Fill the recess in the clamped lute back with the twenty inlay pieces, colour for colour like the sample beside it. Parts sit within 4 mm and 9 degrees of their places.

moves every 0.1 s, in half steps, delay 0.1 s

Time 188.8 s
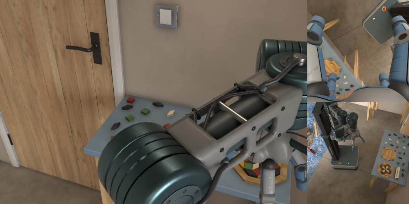C535 R545620358500600500400500506160t500407658i593500658m500593658r407500658e496563312

hold
B504500500
B514500499
B528500499
B541500498
B550500497
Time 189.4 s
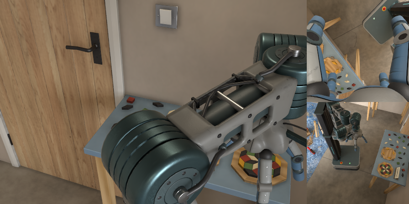C535 R546620367500600500400500507160t500407658i593500658m500593658r407500658e497563318

B556500497
B559500497
B559500496
B555500496
B548500497
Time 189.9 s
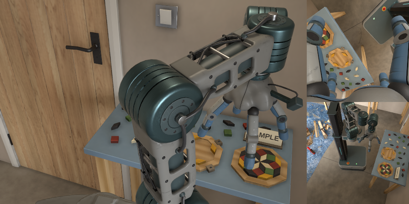C535 R548620397500600500400500508160t500407658i593500658m500593658r407500658e499563348

B537500498
B524500499
B511500500
hold
hold
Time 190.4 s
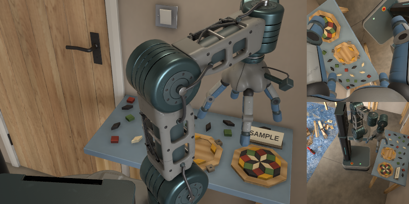C535 R550620411500600500400500508160t500407658i593500658m500593658r407500658e501563365

hold
hold
R502506514500508500500t500510500i490500500m500490500r510500500e472506530
R502512528500514500500t500512500i488500500m500488500r512500500e447512565
R497516540500518500500t500511500i489500500m500489500r511500500e435516587
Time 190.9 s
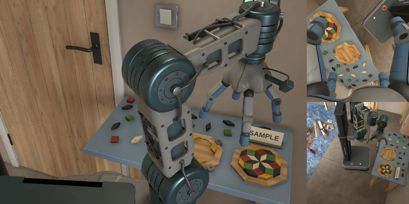C535 R551621413500600501401500512156t500413658i588500658m500588658r412500658e499564368

R495514542500516500500t500511499i490500499m500490499r510500499e437514593
R495514542498514498500t500511500i489500500m500490500r510500500e459508573
R493514546498514498500t500511500i489500500m500489500r511500500
R497514546500516498500t500512500i489500500m500489500r511500500
R501532562500520500500t500511500i489500500m500489500r511500500
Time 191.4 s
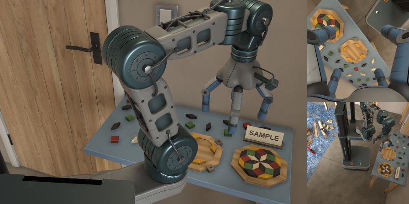C535 R550626424500600500404500526121t500431658i571500658m500571658r429500658e488566387

R501544586500524500500t500511500i489500500m500489500r511500500
R499550598500526498500t500512500i489500500m500489500r511500500
R499552596500528498500t500512500i489500500m500489500r511500500
R499554596500528498500t500512500i488500500m500488500r512500500
R499556598502528500500t500512500i488500500m500488500r512500500
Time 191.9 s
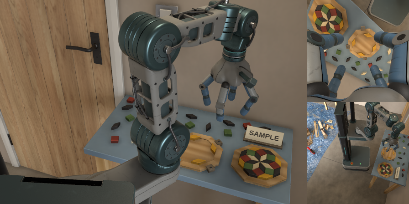C535 R550638447500600499412500548085t500450658i554500658m500555658r445500658e495563399

R499558596502528500500t500513500i488500500m500488500r512500500
R501560592502530498500t500513500i487500500m500487500r513500500
R501562592502530498500t500513500i487500500m500487500r513500500
R499566590502528498500t500513500i487500500m500487500r513500500
R499570586502528500500t500512499i487500499m500487499r513500499
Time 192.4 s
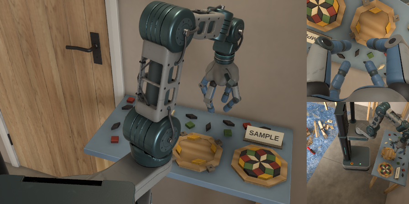C535 R550655472500600499428501570046t500471658i535500658m500536658r464500658e505565420

R499572584504528500500t500506499i487500499m500486499r514500499
R501578578504528498500i497500499m500497499r503500499
R501584568502530498500t500503499i498500499m500498499r502500499
R501584552502530500500t500501500i496500500m500496500r504500500
R500576536502528500500i497500499m500496499r504500499
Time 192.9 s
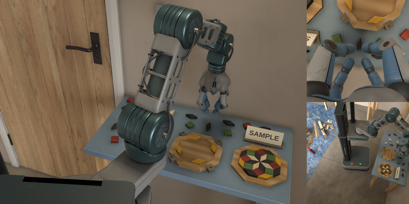C535 R550676492500600499449501586025t500480657i524500657m500524657r476500657e512573441

R502558520504526498500
R502538510502526498500t500499500i500500501m500500501r500500501
R502520502502518500500t500501500i499500500m500499500r501500500
R500508500
Rt500500501i500500501m500500501r500500501
